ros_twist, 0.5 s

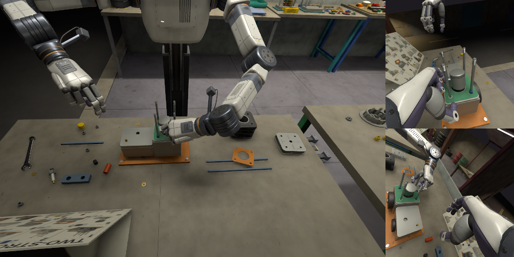R 548 -257 269, 12 12 -99, 70 69 17, 52, tips 15 13 125, 24 80 126, 6 80 125, -10 40 66, -21 40 60. L 538 -20 133, -49 -19 -85, -13 98 -14, 35, tips 15 -12 111, 15 -82 111, 7 -44 74, -10 -40 66, -21 -39 59. Base. Camera 992 -19 626, -69 10 -72, 9 99 5

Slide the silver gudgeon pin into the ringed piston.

right_twist: {linear: {x: 0.000, y: 0.000, z: 0.000}, angular: {x: 0.00, y: 0.00, z: 0.00}}
right_gripper: {position: 0.052}
right_thumb: {thumb_x: 0.000, thumb_y: 0.000, thumb_z: 0.000}
right_index: {index_x: 0.000, index_y: 0.000, index_z: 0.000}
right_middle: {middle_x: 0.000, middle_y: 0.000, middle_z: 0.000}
right_ring: {ring_x: 0.000, ring_y: 0.000, ring_z: 0.000}
right_little: {little_x: 0.000, little_y: 0.000, little_z: 0.000}
left_twist: {linear: {x: 0.001, y: 0.002, z: 0.001}, angular: {x: 0.00, y: 0.00, z: 0.00}}
left_gripper: {position: 0.031}
left_thumb: {thumb_x: 0.000, thumb_y: 0.000, thumb_z: 0.000}
left_index: {index_x: -0.002, index_y: -0.007, index_z: 0.002}
left_middle: {middle_x: 0.000, middle_y: 0.000, middle_z: 0.000}
left_ring: {ring_x: 0.000, ring_y: 0.000, ring_z: 0.000}
left_little: {little_x: 0.000, little_y: 0.000, little_z: 0.000}
cmd_vel: {linear: {x: 0.000, y: 0.000}, angular: {z: 0.000}}
